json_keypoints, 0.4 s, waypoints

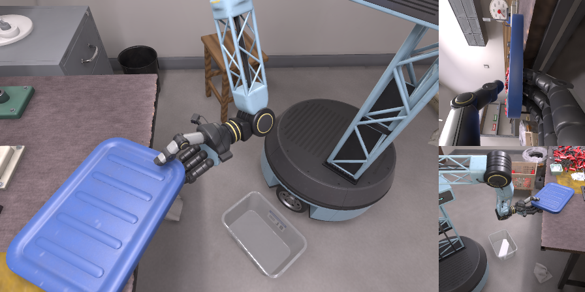R 230 755 697, 24 97 1, 0 1 -100, 30, tips 0 -29 176, 30 26 178, 0 24 178, -30 23 179. Camera -74 924 1220, 38 -46 -80, -75 -66 2
{"arm": {"points": [201.2, 638.6, 695.7, 230.0, 754.9, 721.5, 230.0, 755.3, 671.7], "thumb": [0.0, -29.0, 176.0], "index": [30.3, 25.8, 178.2], "middle": [0.0, 24.1, 178.3], "ring": [-30.3, 23.2, 178.5]}}

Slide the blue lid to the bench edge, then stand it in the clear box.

{"arm": {"points": [201.3, 638.6, 695.9, 230.1, 755.0, 713.3, 230.2, 755.2, 679.9], "thumb": [0.0, -21.1, 176.0], "index": [30.3, 17.8, 178.2], "middle": [0.0, 14.5, 178.3], "ring": [-30.3, 13.7, 178.5]}}
